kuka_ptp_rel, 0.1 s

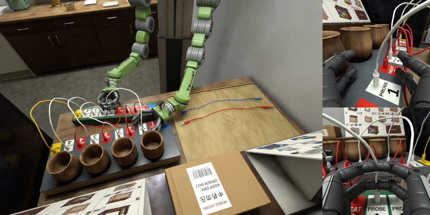R joints 17 -9 32 70 94 -35 15, 689 -254 979, 97 22 0, 22 -97 0, 0, tips 18 -5 129, 18 4 129, -18 5 128, -18 -4 129. L joints -10 27 16 39 107 -38 -2, 771 -64 962, 73 -68 -6, -68 -74 -1, 77, tips 19 46 147, 18 -46 147, -18 -46 147, -18 47 147. Torso joints 720. Base. Camera 1143 116 1544, -65 -14 -75, -16 99 -4

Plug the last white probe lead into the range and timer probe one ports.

L: PTP_REL {A1 0.04, A2 -0.29, A3 0.21, A4 0.16, A5 -0.14, A6 -0.03, A7 0.19}
L: GRIP(76.0)
